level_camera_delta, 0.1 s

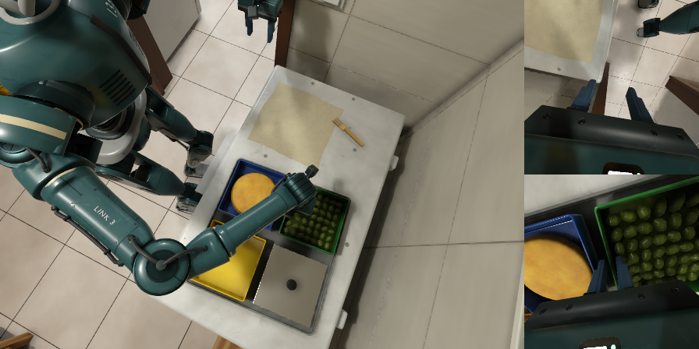R 91 735 130, 0 100 0, 93 0 -37, 18. L 3 580 620, 0 100 -1, -91 1 42, 55. Base. Camera 779, 2 95 30, 100 -2 0

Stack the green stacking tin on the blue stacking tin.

R500500500500500500482
